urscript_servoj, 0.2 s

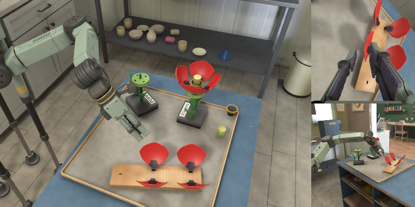R joints -53 107 80 102 105 76 -103, 862 10 140, 63 8 -77, 60 -69 41, 26. Torso joints 609. Base. Camera 1169 -475 816, -33 64 -70, 89 46 0
servoj([-0.9166, 1.8723, 1.3904, 1.7790, 1.8343, 1.3301, -1.7919])
rq_move(199)
set_torso([0.609])
set_base([0.000, 0.000, 0.0000])

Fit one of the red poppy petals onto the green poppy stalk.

servoj([-0.8192, 1.8583, 1.4539, 1.5808, 1.8769, 1.2769, -1.6472])
